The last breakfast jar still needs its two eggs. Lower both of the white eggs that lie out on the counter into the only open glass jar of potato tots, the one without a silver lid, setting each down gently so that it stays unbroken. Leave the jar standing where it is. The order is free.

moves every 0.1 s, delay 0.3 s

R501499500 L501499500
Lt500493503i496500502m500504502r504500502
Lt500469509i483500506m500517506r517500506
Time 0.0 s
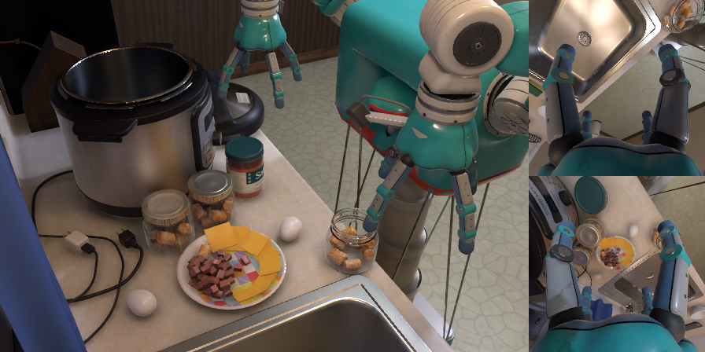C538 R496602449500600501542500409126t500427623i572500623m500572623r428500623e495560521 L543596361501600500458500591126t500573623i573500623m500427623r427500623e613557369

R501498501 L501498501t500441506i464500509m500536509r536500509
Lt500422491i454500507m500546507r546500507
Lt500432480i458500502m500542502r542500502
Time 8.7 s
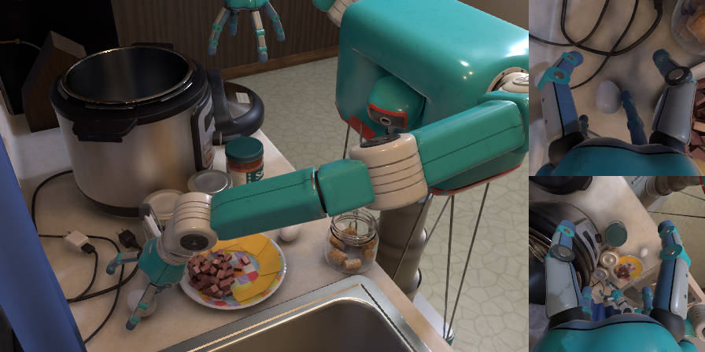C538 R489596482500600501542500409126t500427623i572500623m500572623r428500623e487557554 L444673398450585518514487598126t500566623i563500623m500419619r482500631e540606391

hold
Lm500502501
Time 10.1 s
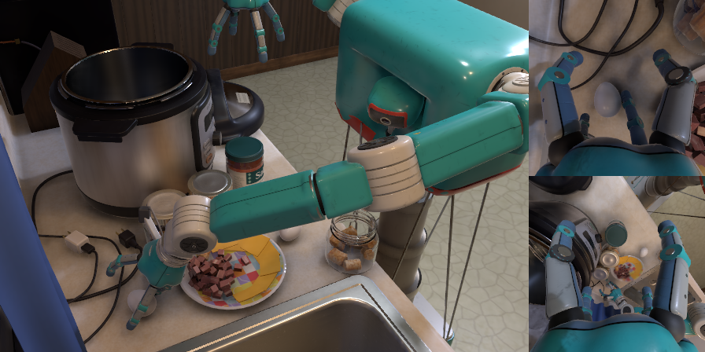C538 R489596482500600501542500409126t500427623i572500623m500572623r428500623e487557554 L443674398450585518514487598126t500566623i563500623m500422620r482500631e540606392

Lt500498500m500508503
Lm500508503
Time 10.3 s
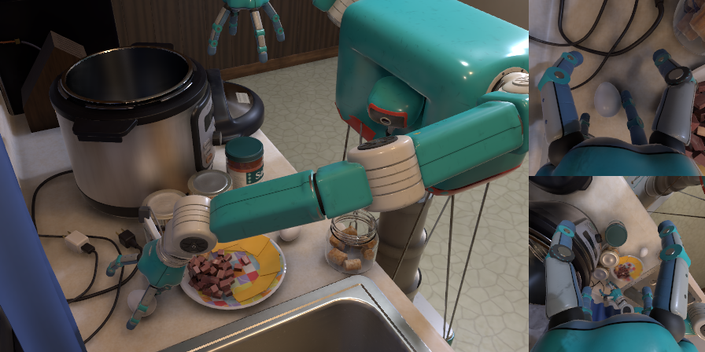C538 R489596482500600501542500409126t500427623i572500623m500572623r428500623e487557554 L443674398450585518514487598126t500566623i563500623m500424620r482500631e540606392

Lm500509503
Lm500509502
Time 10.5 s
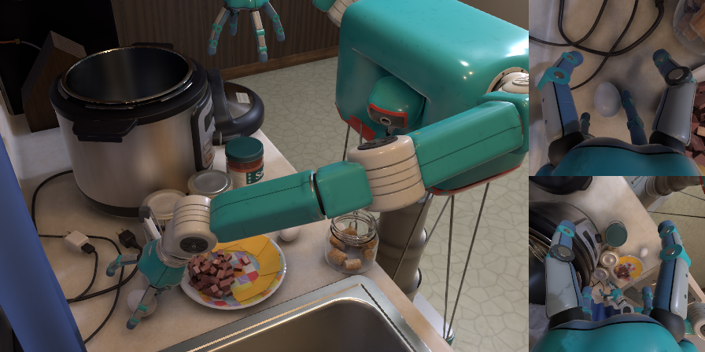C538 R489596482500600501542500409126t500427623i572500623m500572623r428500623e487557554 L443674398450585518514487598126t500566623i563500623m500424621r482500631e540606392

Lm500509502
Lt500501500m500509502
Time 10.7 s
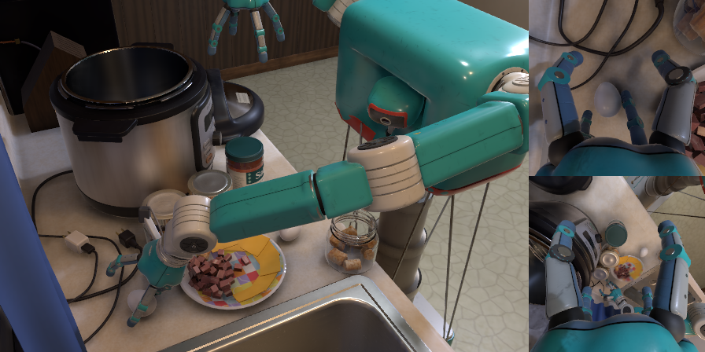C538 R489596482500600501542500409126t500427623i572500623m500572623r428500623e487557554 L443674398450585518514487598121t500564623i563500623m500430623r482500631e540606392

Lm500509502
Lt500501500m500509501
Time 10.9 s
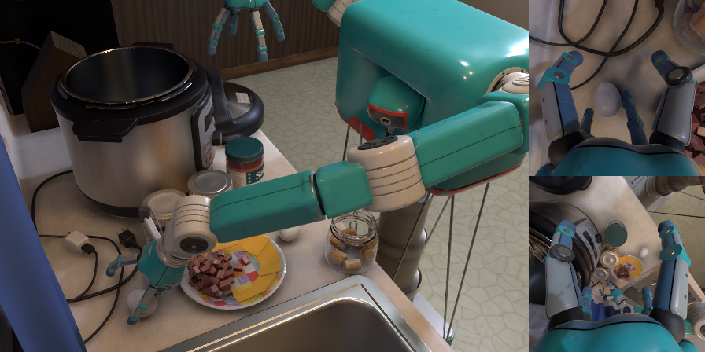C538 R489596482500600501542500409126t500427623i572500623m500572623r428500623e487557554 L443674398450585518514487598115t500564623i563500623m500435625r482500631e540606392

Lt500501500m500509501
Lm500509501
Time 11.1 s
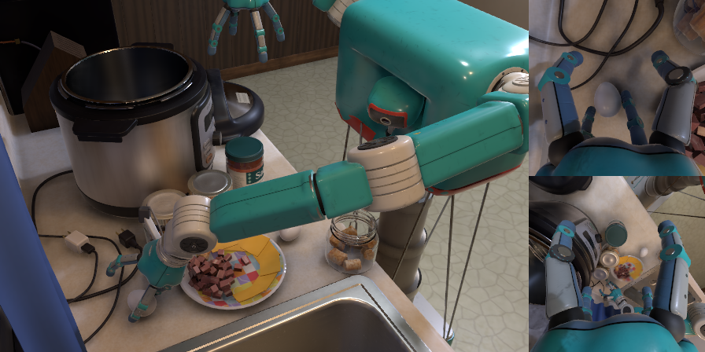C538 R489596482500600501542500409126t500427623i572500623m500572623r428500623e487557554 L443674398450585518514487598111t500564623i563500623m500440626r482500631e540606392

Lm500509500
Lm500509500
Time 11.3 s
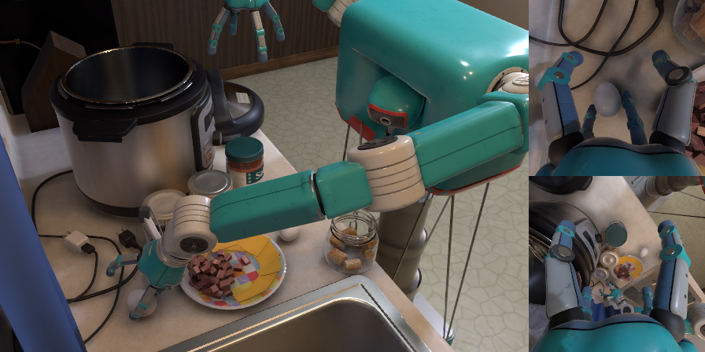C538 R489596482500600501542500409126t500427623i572500623m500572623r428500623e487557554 L443674398450585518514487598106t500565623i563500623m500445627r482500631e540606392

Lm500509500
Lm500509500
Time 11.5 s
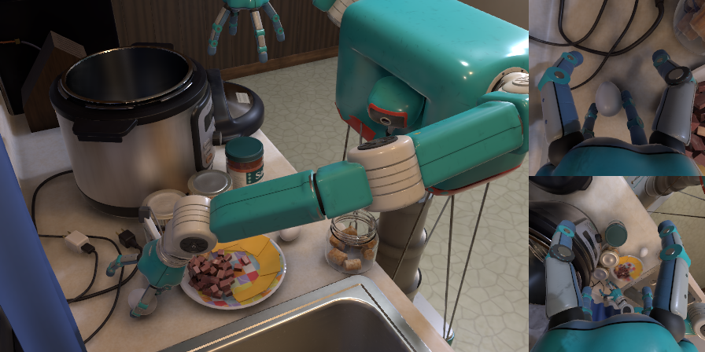C538 R489596482500600501542500409126t500427623i572500623m500572623r428500623e487557554 L443674398450585518514487598103t500566623i563500623m500449627r482500631e540606392

hold
hold
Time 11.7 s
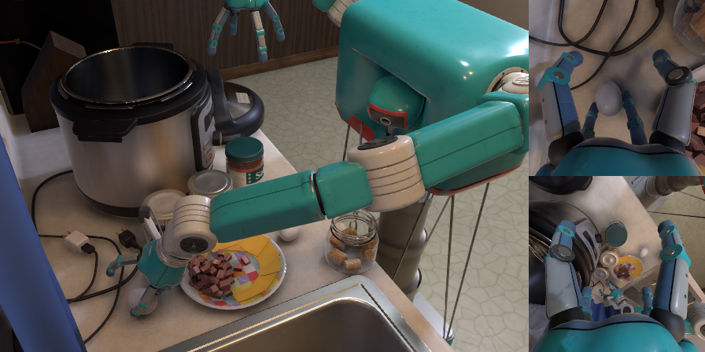C538 R489596482500600501542500409126t500427623i572500623m500572623r428500623e487557554 L443674398450585518514487598101t500566623i563500623m500451627r481500631e540606392

Lm500508500
hold
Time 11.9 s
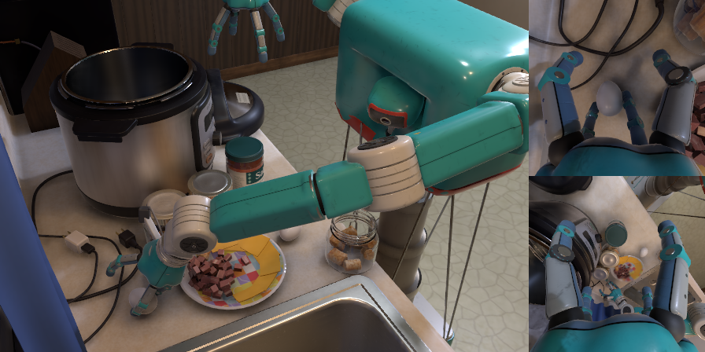C538 R489596482500600501542500409126t500427623i572500623m500572623r428500623e487557554 L443674398450585518514487598101t500566623i563500623m500452627r481500631e540606392

hold
L500493500
L500485500
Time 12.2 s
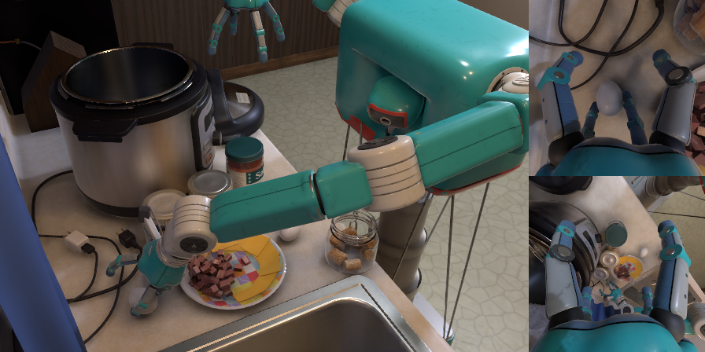C538 R489596482500600501542500409126t500427623i572500623m500572623r428500623e487557554 L443674398450585518514488598100t500566623i563500623m500452627r481500631e540606392

L501472500
L502461501
L502452501
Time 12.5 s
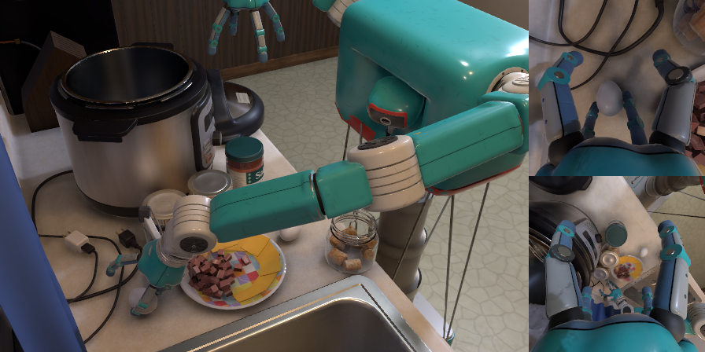C538 R489596482500600501542500409126t500427623i572500623m500572623r428500623e487557554 L443673398450585518515487598100t500566623i563500623m500452627r480500631e540606392

L505449502500499499500
L513449505501497496500
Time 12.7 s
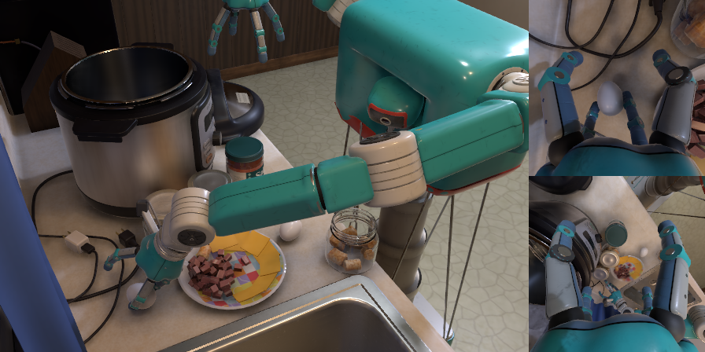C538 R489596482501600501542500409126t500427623i572500623m500572623r428500623e487557554 L443668398450585518514487598099t500566623i563500623m500453627r480500631e540603391

L523452509501495494500e515456495
L536462513501493492500e522452492
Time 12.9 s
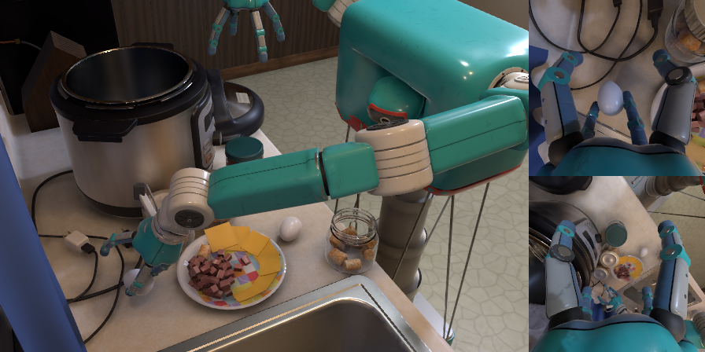C538 R489596482500600501542500409126t500427623i572500623m500572623r428500623e487557554 L443661398450585518514488598099t500566623i563500623m500453627r480500631e541597390

L548475517502491490500e528454490
L555487519502489488500e528459493
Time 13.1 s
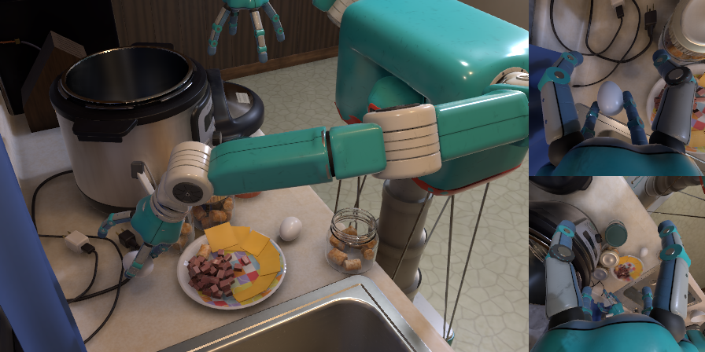C538 R489596482501600501542500409126t500427623i572500623m500572623r428500623e487557554 L445648399452586518512487598099t500566623i563500623m500453627r480500631e543589389

L557494520502487486500e526463498
L557498520501486485500e523466503
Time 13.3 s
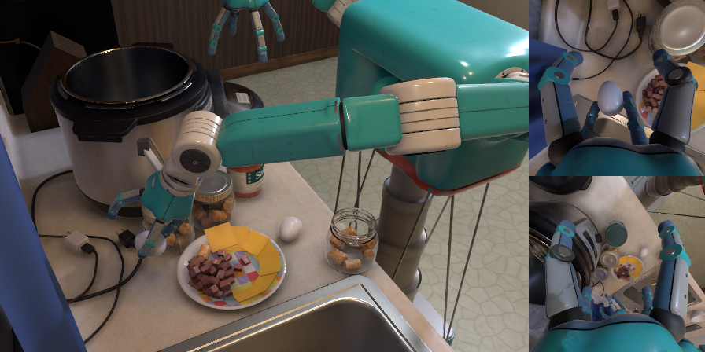C538 R489596482501600501542500409126t500427623i572500623m500572623r428500623e487557554 L452640401455588516506486599099t500566623i563500623m500453627r480500631e548579387

L557499520500485485500
L557499520499484486500
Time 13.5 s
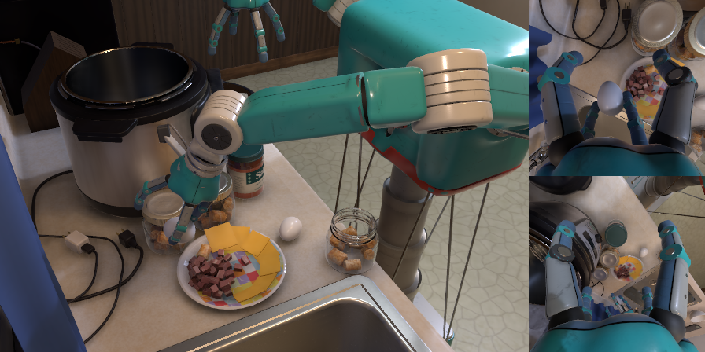C538 R489596482500600501542500409126t500427623i572500623m500572623r428500623e487557554 L464637405462591514497484599099t500566623i563500623m500453627r480500631e554569386

L557499519499484486500
L557499519499486487500e519475511
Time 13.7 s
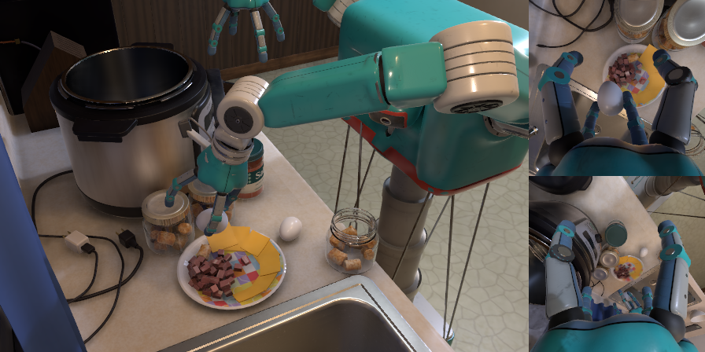C538 R489596482501600501542500409126t500427623i572500623m500572623r428500623e487557554 L476636409470595511485484598099t500566623i563500623m500453627r480500631e559562386

L558499519498487488500
L558499519497489490500
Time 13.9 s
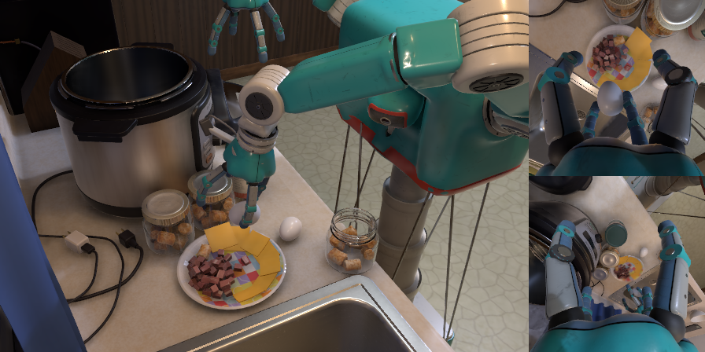C538 R489596482501600501542500409126t500427623i572500623m500572623r428500623e486557554 L489637413479597507472487595099t500566623i563500623m500453627r480500631e564556388

L557499518498491492500e521486500
L551498516499494495500e520491496
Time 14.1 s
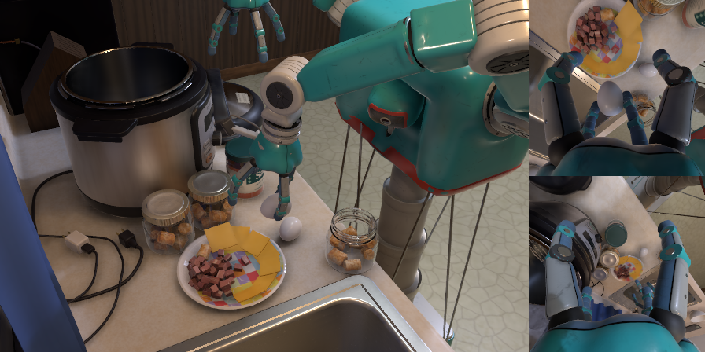C538 R489596482501600501542500409126t500427623i572500623m500572623r428500623e487557554 L501637417487599505461491591099t500566623i563500623m500453627r480500631e568550390

L541498513499496497500
L528498509
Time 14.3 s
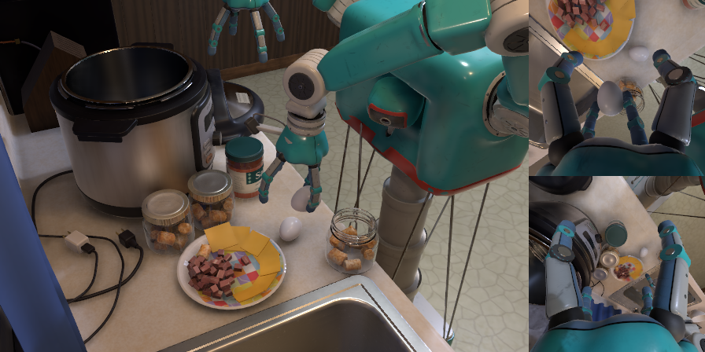C538 R489596482501600501542500409126t500427623i572500623m500572623r428500623e487557554 L513637421494600502452496588099t500566623i563500623m500453627r480500631e573545392

L518499507
L509499503
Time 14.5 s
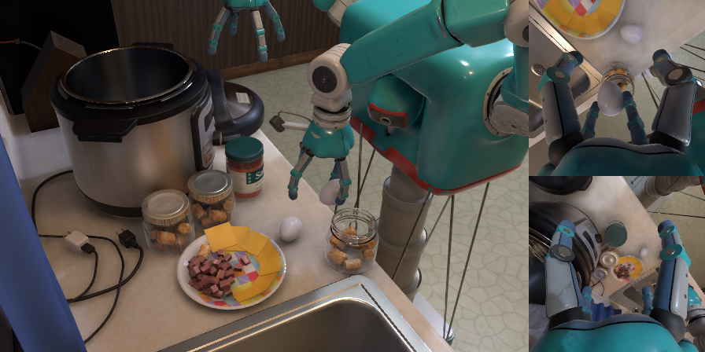C538 R490596482500600501542500409126t500427623i572500623m500572623r428500623e487557554 L525636424498600501448499585099t500566623i563500623m500453627r480500631e577543391

L503499501500500499500
hold
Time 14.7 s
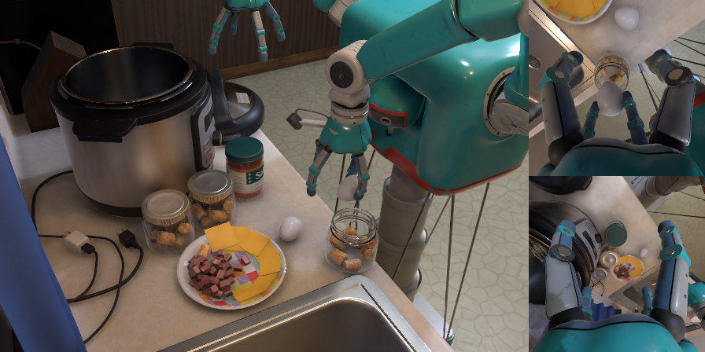C538 R490596482500600501542500409126t500427623i572500623m500572623r428500623e486557554 L531636426499600500446500584099t500566623i563500623m500453627r480500631e580541391

hold
L500498500
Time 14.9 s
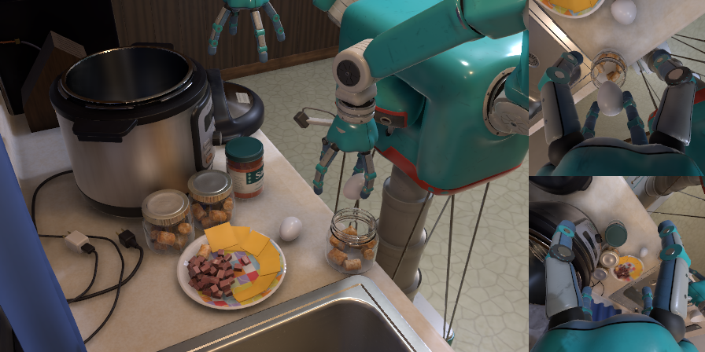C538 R489596482500600501542500409126t500427623i572500623m500572623r428500623e486557554 L533636427499600500447500584099t500566623i563500623m500453627r480500631e581541391

hold
L500500500t500501500m500504500r502500500
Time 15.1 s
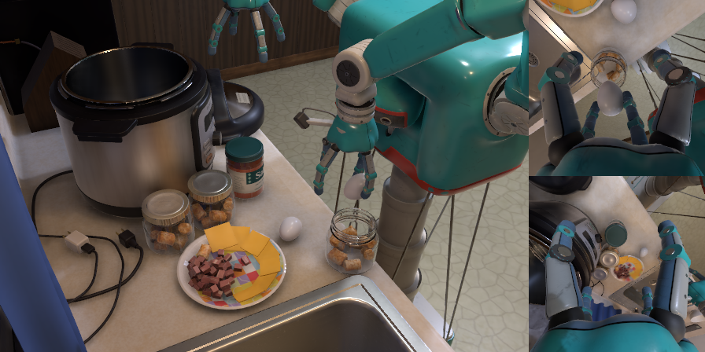C538 R489596482500600501542500409126t500427623i572500623m500572623r428500623e487557554 L533636427500600500446500584099t500566623i563500623m500453627r480500631e581541391

L500505499
L499512498
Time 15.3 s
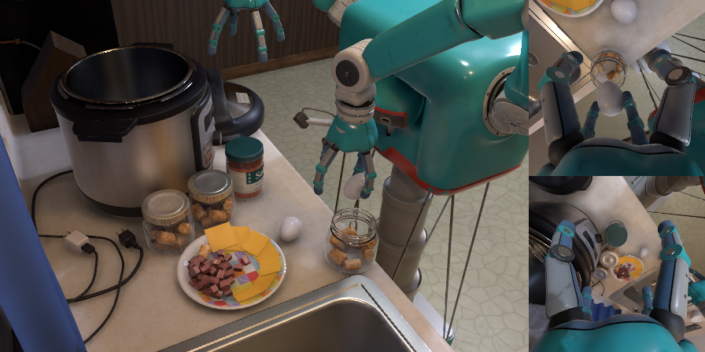C538 R489596482500600501542500409126t500427623i572500623m500572623r428500623e487557554 L533636427500600500446500584099t500566623i563500623m500453627r480500631e581541391

L498520496t500501500
R501499500 L498525495r503500499e484513494
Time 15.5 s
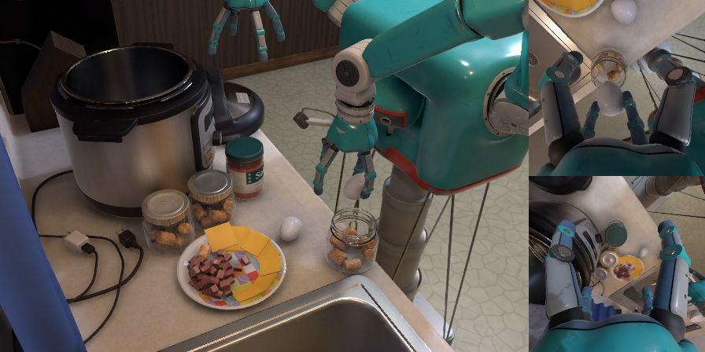C538 R489596482500600501542500409126t500427623i572500623m500572623r428500623e487557554 L533636427500600500446500584099t500566623i563500623m500453627r479500631e581541391

L499526496m500502500r502500499e483516493
L500524498
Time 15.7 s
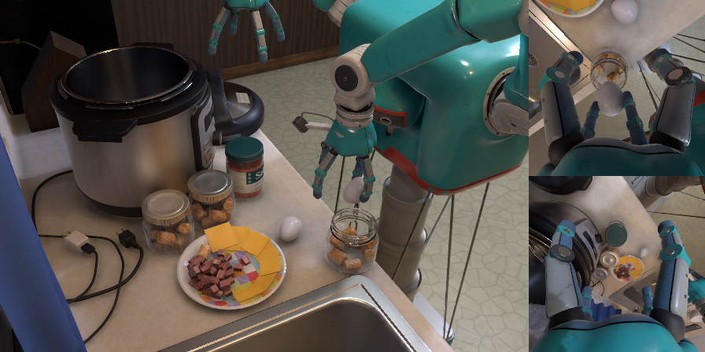C538 R489596482500600501542500409126t500427623i572500623m500572623r428500623e487557554 L533639427500600500446500584100t500567623i563500623m500453627r479500632e579542391

L500520500
L500516501e488511497
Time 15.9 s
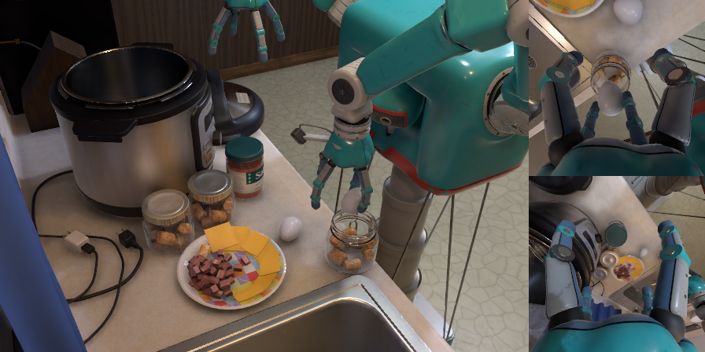C538 R489596482500600501542500409126t500427623i572500623m500572623r428500623e487557554 L532645425500600500446500584101t500567623i563500623m500453627r479500631e576545390

L501513500e491512493
L501511499e492510495
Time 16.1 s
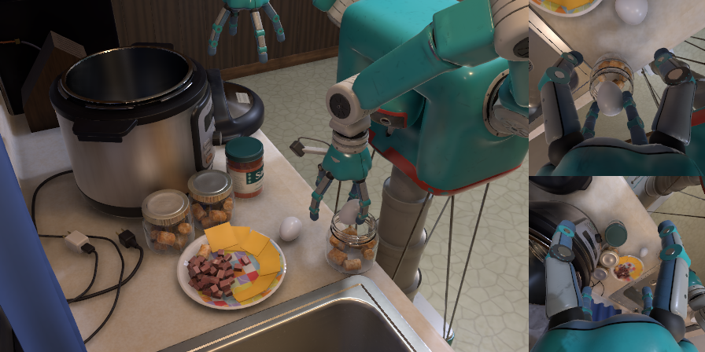C538 R489596482500600501542500409126t500427623i572500623m500572623r428500623e487557553 L532651425500600500446500584102t500568623i563500623m500452627r480500631e572548389

L500510500e492506500
L499510501e492507500
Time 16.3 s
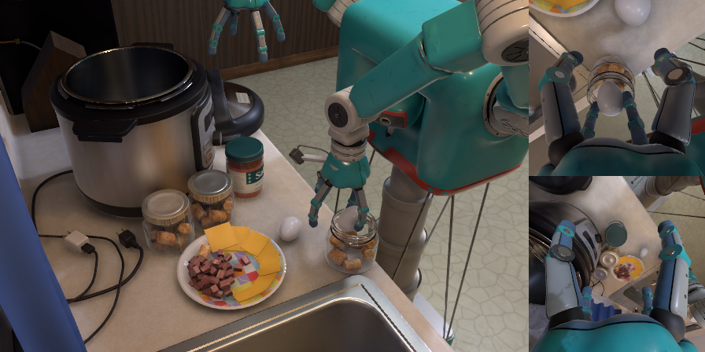C538 R489596482500600501542500409126t500427623i572500623m500572623r428500623e487557553 L532654425500600500447500585102t500568623i563500623m500452627r480500631e569550389

L499510501e492508498
L500511499e492510496
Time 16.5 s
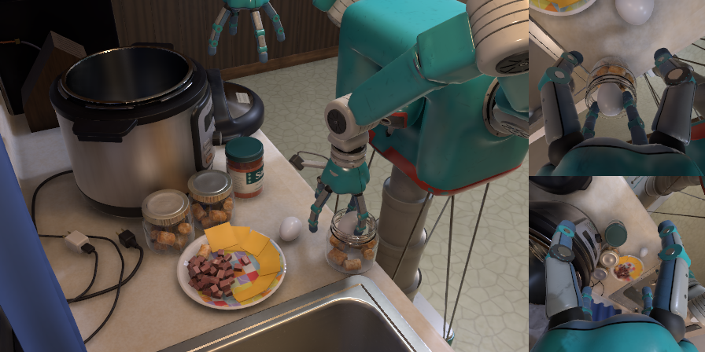C538 R490596482500600501542500409126t500427623i572500623m500572623r428500623e487557553 L532657425500600500447500585102t500568623i563500623m500452627r479500631e568552388

L501511499e493511495
L501511500m500501500
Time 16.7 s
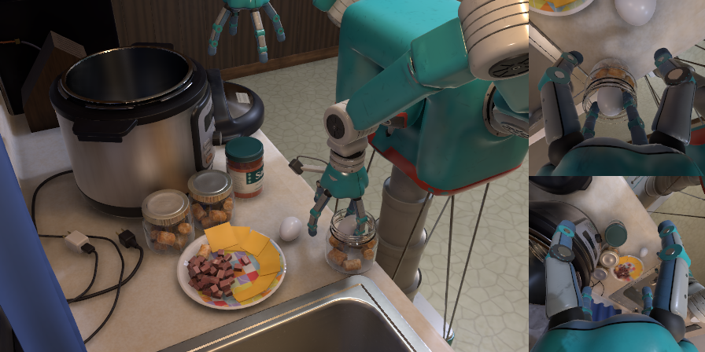C538 R489596482500600501542500409126t500427623i572500623m500572623r428500623e487557553 L532660425500600500447500585102t500568623i563500623m500453627r480500631e566553388

L501510499
L501508499r498499500
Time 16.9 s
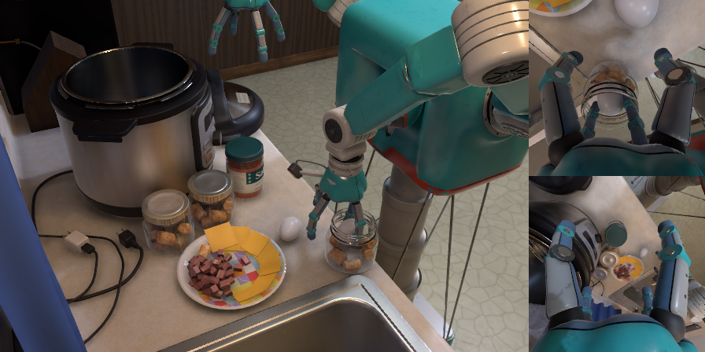C538 R490596482500600501542500409126t500427623i572500623m500572623r428500623e487557553 L531662425500600500447500585101t500568623i563500623m500454627r480500631e564555387

Lm500502499r496499501
Lm500503499r495498501
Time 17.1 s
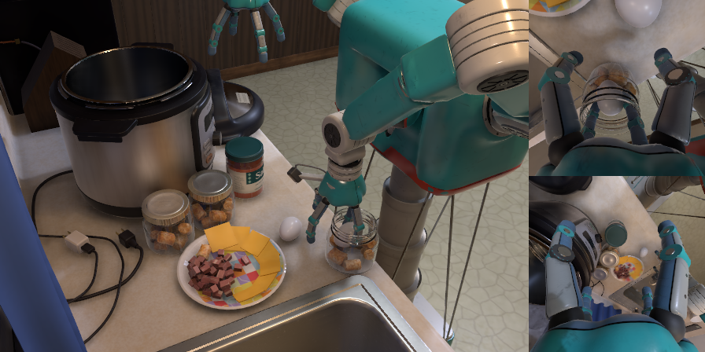C538 R489596482500600501542500409126t500427623i572500623m500572623r428500623e487557553 L531664425500600500447501585101t500568623i563500623m500453628r482500631e563557387

hold
hold
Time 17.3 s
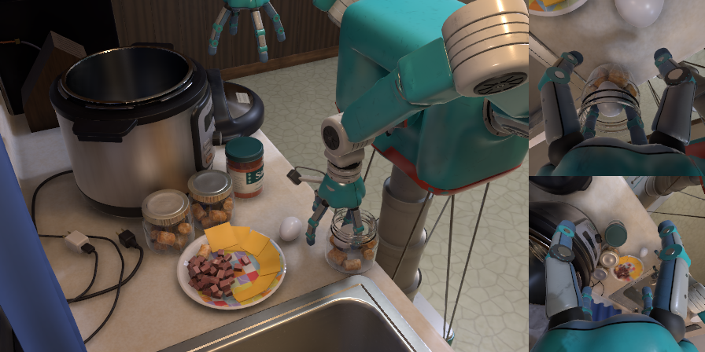C538 R490596482500600501542500409126t500427623i572500623m500572623r428500623e487557553 L531665425501600499447501585102t500568623i563500623m500453628r483500630e562558387

Lm500497500r501500500
Lr501500500
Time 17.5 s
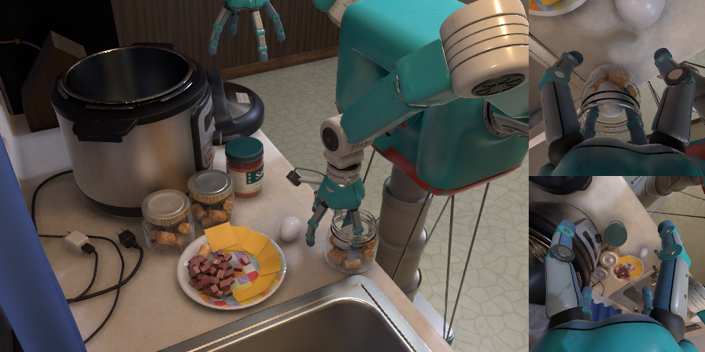C538 R490596482500600501542500409126t500427623i572500623m500572623r428500623e487557554 L531666425501600499447501585101t500568623i563500623m500453628r482500631e562558387

hold
Lm500497500
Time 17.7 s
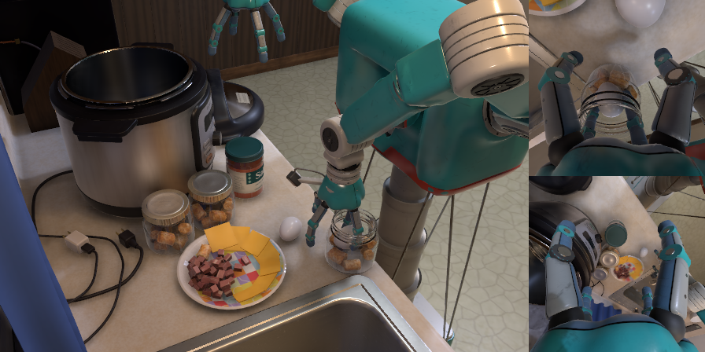C538 R490596482500600501542500409126t500427623i572500623m500572623r428500623e487557554 L531666425501600499447501585101t500568623i563500623m500453628r481500631e562558387

hold
Lm500497500r499500500
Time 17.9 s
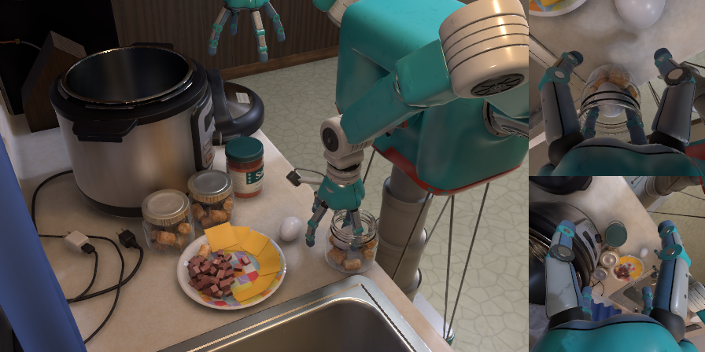C538 R490596482500600501542500409126t500427623i572500623m500572623r428500623e487557553 L531666425501600499447501585103t500568623i563500623m500452628r481500631e562558387

Lm500497500
hold
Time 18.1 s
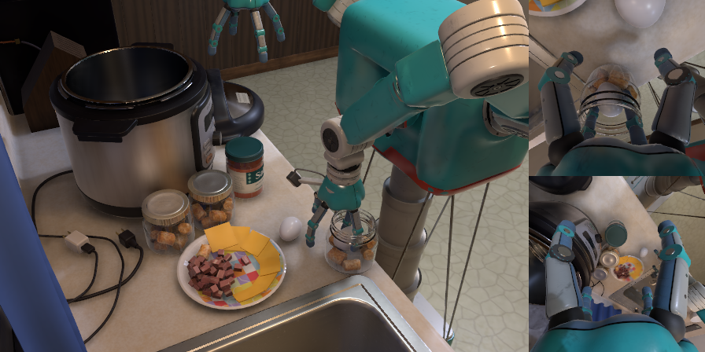C538 R489596482500600501542500409126t500427623i572500623m500572623r428500623e487557553 L531666425501600500447501585103t500568623i563500623m500451628r482500631e562558387

hold
L501493500m500498500
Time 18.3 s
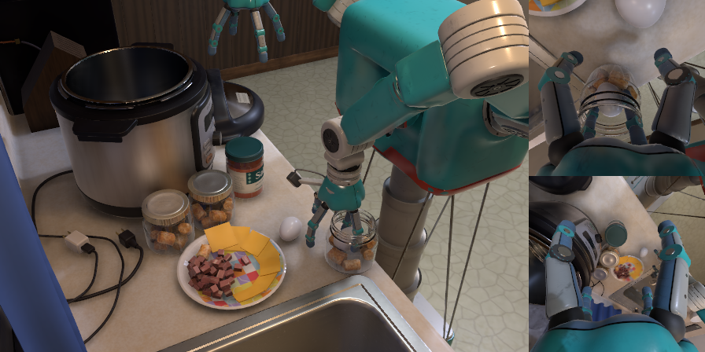C538 R489596482500600501542500409126t500427623i572500623m500572623r428500623e487557553 L531666425500600500447501585103t500568623i563500623m500451629r482500631e562558387

L501486500
L502481501
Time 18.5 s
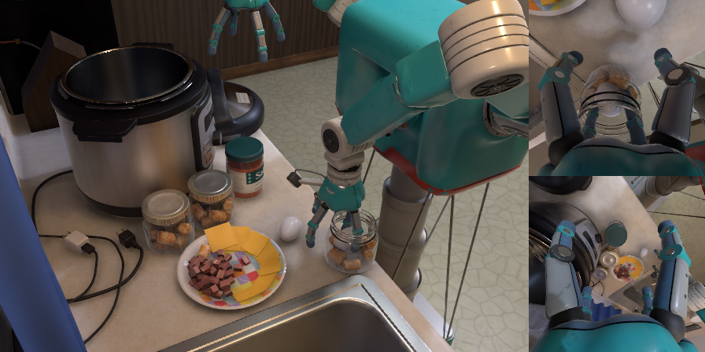C538 R489596482500600501542500409126t500427623i572500623m500572623r428500623e487557553 L531666425500600500446501584104t500568623i563500623m500451629r482500631e562558387

L503478501
L502477501m500498500
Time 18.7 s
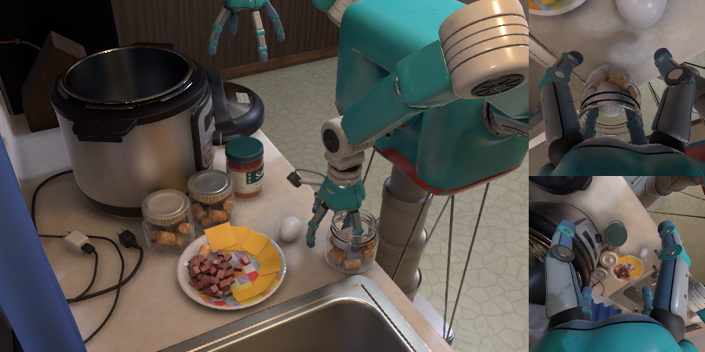C538 R489596482500600501542500409126t500427623i572500623m500572623r428500623e487557553 L531666425501600500446501584104t500568623i563500623m500451629r482500631e562558387

L501476501
L501472501m500498500
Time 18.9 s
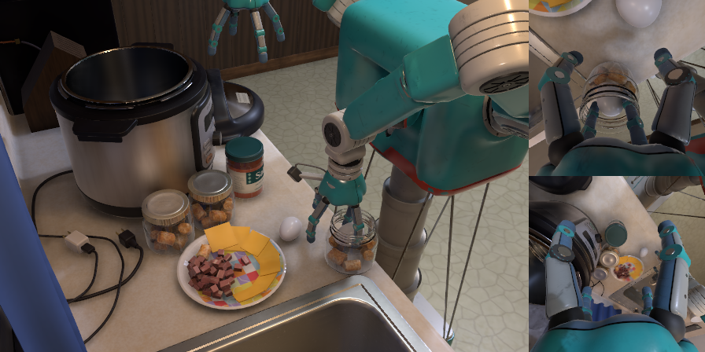C538 R489596482500600501542500409126t500427623i572500623m500572623r428500623e487557553 L532662425500600500446500584104t500568623i563500623m500450629r481500631e565556386

L499467502500498500500m500498500
L491462507499491501500e512484508
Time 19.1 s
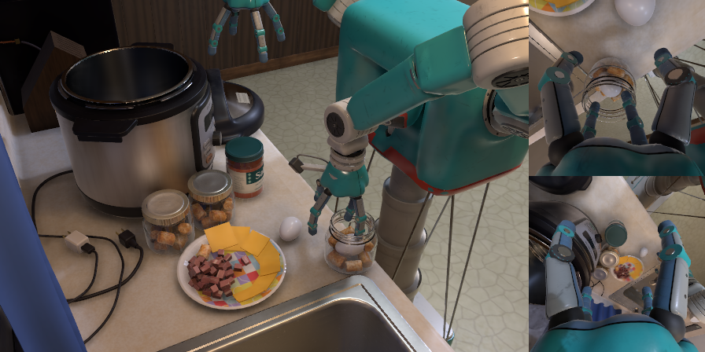C538 R490596482500600501542500409126t500427623i572500623m500572623r428500623e487557553 L532657425500600500447500585105t500568623i563500623m500449629r481500631e568554385

L479461513498482502500m500498500e501481521
L464474520496471503500m500498500e482484535
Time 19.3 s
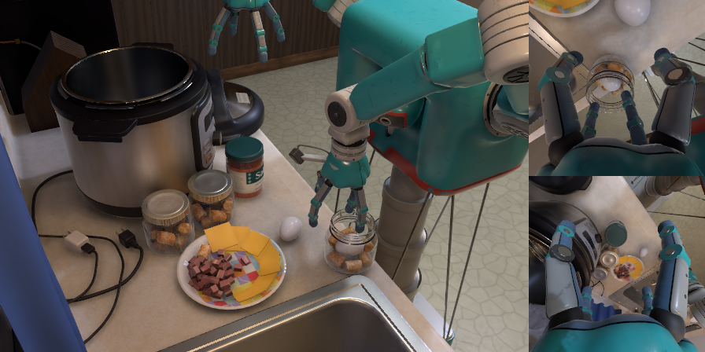C538 R489596482500600501542500409126t500427623i572500623m500572623r428500623e487557553 L532652425500600500447500585106t500568623i563500623m500448629r481500631e571552384

L455492525496461504500e466491547
L454512525496458505500m500498500e460499552
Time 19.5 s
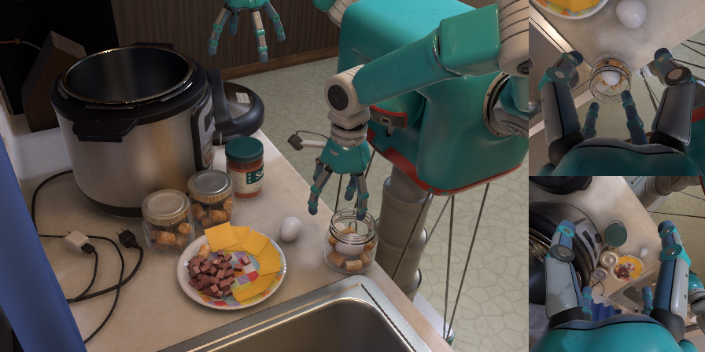C538 R490596482500600501542500409126t500427623i572500623m500572623r428500623e487557553 L530644426499600499442500581107t500568623i563500623m500447629r481500631e575549385

L459526521496461506500m500498500e460507551
L471537514497472506500
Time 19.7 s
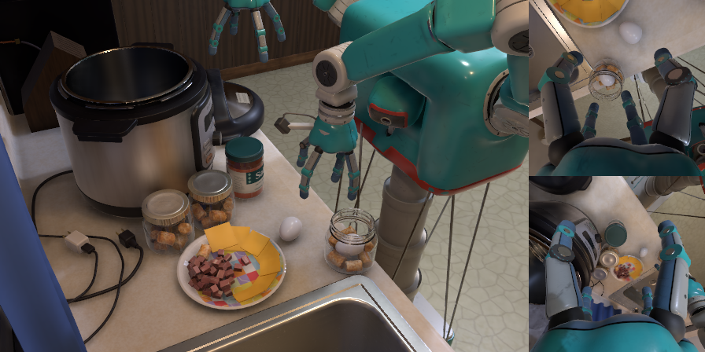C538 R490596482500600501542500409126t500427623i572500623m500572623r428500623e487557554 L523638430498600496427501568108t500568623i563500623m500446629r481500631e572545392

L484542508499484504500m500498500
L494534502500493502500
